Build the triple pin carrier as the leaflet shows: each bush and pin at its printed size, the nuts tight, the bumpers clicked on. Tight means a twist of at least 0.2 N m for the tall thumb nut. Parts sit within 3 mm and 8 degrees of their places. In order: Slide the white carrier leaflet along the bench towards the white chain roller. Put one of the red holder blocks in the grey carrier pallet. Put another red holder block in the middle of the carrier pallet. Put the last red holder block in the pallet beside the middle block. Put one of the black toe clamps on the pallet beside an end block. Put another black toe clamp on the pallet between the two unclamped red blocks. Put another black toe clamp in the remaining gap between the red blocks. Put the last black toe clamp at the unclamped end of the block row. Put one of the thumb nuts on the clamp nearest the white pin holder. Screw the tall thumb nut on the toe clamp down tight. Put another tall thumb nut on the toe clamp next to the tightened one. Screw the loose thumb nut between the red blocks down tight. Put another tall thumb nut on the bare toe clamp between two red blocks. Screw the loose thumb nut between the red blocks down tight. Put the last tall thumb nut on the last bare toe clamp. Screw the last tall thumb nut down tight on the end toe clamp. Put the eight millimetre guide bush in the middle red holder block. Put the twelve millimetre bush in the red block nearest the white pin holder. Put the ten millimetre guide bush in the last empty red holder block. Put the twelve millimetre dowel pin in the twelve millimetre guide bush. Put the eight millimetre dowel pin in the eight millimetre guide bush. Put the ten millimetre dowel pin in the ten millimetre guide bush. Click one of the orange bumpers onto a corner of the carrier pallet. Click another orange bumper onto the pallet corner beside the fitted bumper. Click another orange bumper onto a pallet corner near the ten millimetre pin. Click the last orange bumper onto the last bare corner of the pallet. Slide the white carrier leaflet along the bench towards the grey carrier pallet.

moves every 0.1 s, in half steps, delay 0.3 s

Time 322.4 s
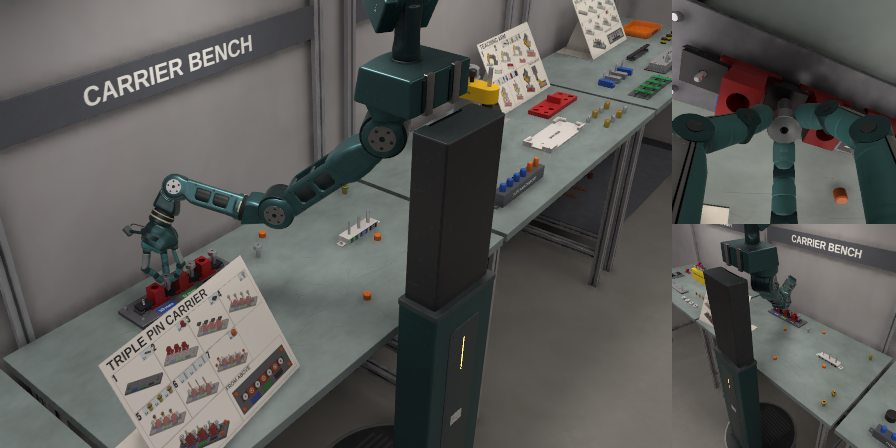C531 R385770638502600498580500559021t500482652i516509652m484509652e463720637

R500492500502488501500t500500499i499500499m501499499
R501480498502440501500t500500499i500500499m500500499
R502476501502412501500t500504501i499499500m501500500
R502484501502404501500t500503501
R500492500502402501500t500504500i501500500m499500500
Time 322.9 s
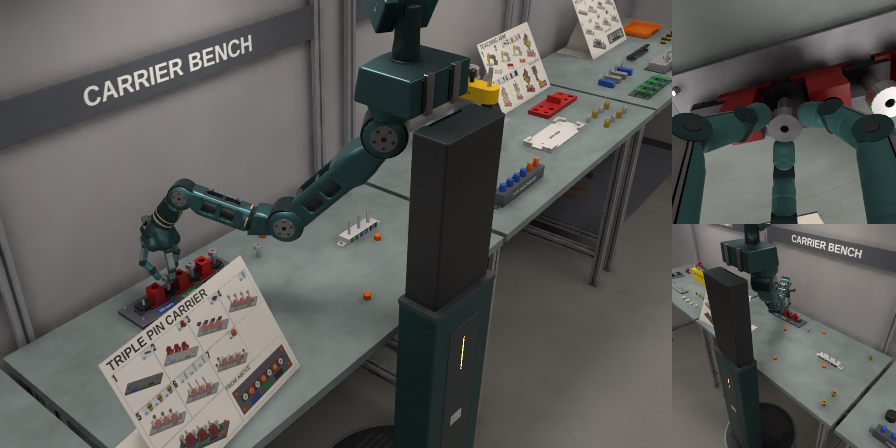C531 R385768638500600498598500520025t500480652i518511653m482510653e466724634

R499498502499404502500t500504498i493496497m507496497
R498500499499408502500t500501500i498499500m502499500
R500500500500414500500i497498501m503498501
R499498502500426500500t500501500i499499500m501499500
R500498500498458499500t500508496i491495495m509495495
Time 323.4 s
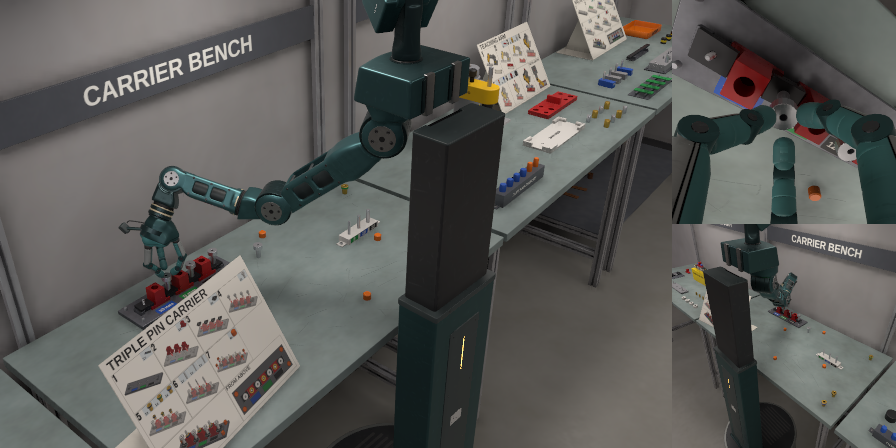C531 R386765638500600500552500585019t500485652i516510652m483510652e459715640

Rt500500501i499500500m501499500
Rt500497502
Rt500496502
hold
R500508500
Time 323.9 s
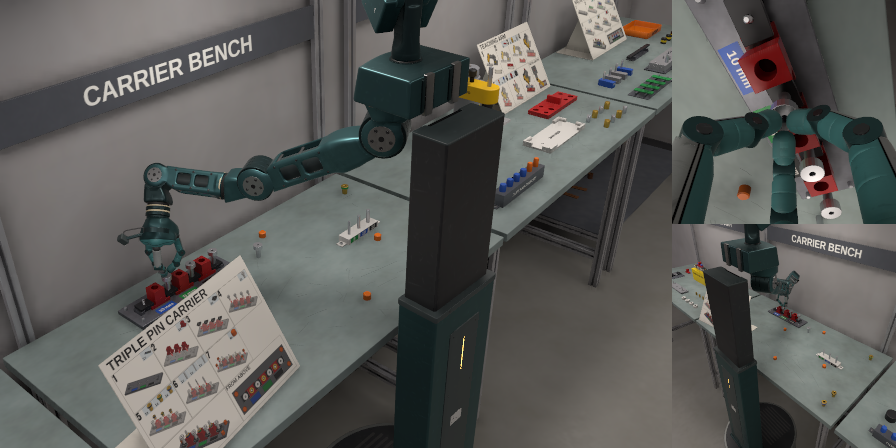C531 R385765638500600499503501600008t500487652i511506651m489506651e450701642

R499516502500508500500
R499516502500538500500
R500512500500568500500
R501514498500586500500
R501514498500594500500
